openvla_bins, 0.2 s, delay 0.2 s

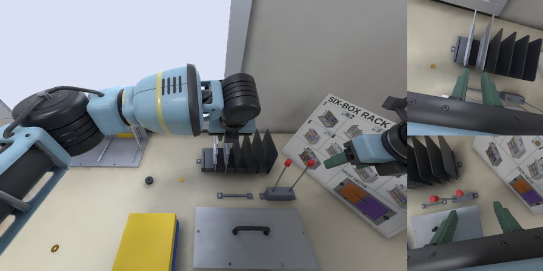R 344 68 394, 0 42 91, 100 0 0, 66. L 69 5 500, 1 35 94, 100 1 -2, 24. Base. Head 0 44. Camera 592, 0 -72 -69

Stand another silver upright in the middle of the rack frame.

128 128 128 128 128 128 153 123 127 142 128 128 128 55 128 128 128 128 128
